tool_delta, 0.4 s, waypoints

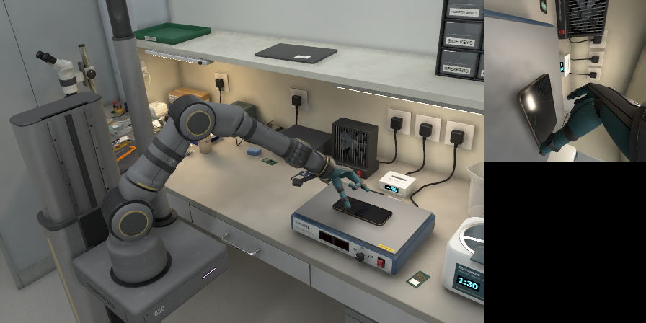R 252 699 1041, 49 74 -46, 68 0 73, 60, tips 13 -10 103, 13 89 104, 5 36 62. Camera 810, -4 47 88, 100 9 0

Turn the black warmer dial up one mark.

R498500480500500500501t500500500i500500500m500500500
